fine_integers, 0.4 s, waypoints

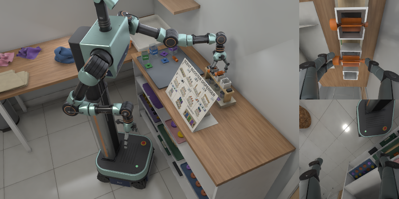R 206 -280 40, 0 -11 -99, 9 99 -11, 126, tips 0 -75 146, 12 74 147, -12 74 147. L 703 266 188, 10 -24 -96, 88 47 -3, 73, tips 0 46 145, 12 -43 147, -12 -45 147. Base. Camera 600 -1161 1315, -19 68 -71, 97 22 -6
20596,-27996,3993,1358,31246,-1744,12610,0,-7489,14558,1151,7366,14673,-1151,7366,14673,70276,26569,18783,14993,25056,-2360,7290,0,4637,14537,1152,-4254,14659,-1151,-4473,14656,0,0,0

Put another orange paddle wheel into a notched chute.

20595,-27981,3998,1358,31257,-1736,12610,0,-7487,14560,1151,7360,14675,-1151,7360,14675,70304,26542,17751,14995,25054,-2357,5793,0,3756,14482,1151,-3719,14585,-1152,-3591,14638,3,-1,2
